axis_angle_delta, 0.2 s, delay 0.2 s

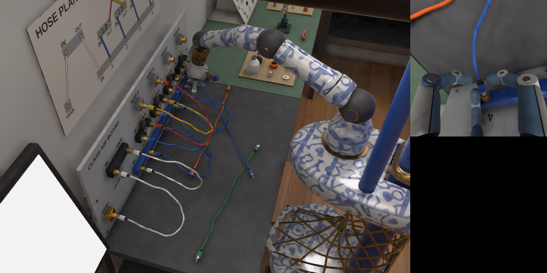R 715 -60 863, 16 3 -99, 54 83 11, 24, tips 0 -20 132, 19 12 132, -16 3 128. Base. Camera -54 1099 2029, 36 -59 -72, -86 -52 -1

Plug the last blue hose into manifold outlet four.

position: 0.0 0.1 -0.1; rotation: -0.18 0.75 0.63 0.6; gripper: 3.6; thumb: 0.0 0.0 0.0; index: -0.1 -0.1 0.0; middle: -1.3 2.0 0.8
base: 0.0 0.0 0.0
